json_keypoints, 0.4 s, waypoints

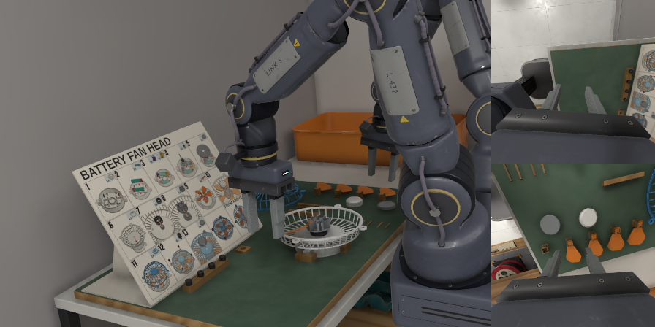R 374 -351 91, 15 -3 -99, 98 -13 15, 47. L 342 259 185, 0 0 -100, 99 -15 0, 47. Base. Camera -223 1109 590, 55 -79 -27, -83 -54 -11
{"right": {"points": [356.6, -347.1, 209.4, 341.2, -346.5, 85.8, 407.1, -355.1, 95.8]}, "left": {"points": [342.0, 259.2, 304.5, 375.5, 254.4, 184.6, 309.2, 264.5, 184.4]}, "base": [0.0, 0.0, 0.000]}

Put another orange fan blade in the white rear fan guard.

{"right": {"points": [350.2, -375.7, 191.5, 338.4, -371.7, 67.5, 401.1, -392.9, 79.0]}, "left": {"points": [342.3, 259.2, 304.4, 375.8, 254.4, 184.5, 309.5, 264.4, 184.4]}, "base": [0.0, -0.1, 0.000]}
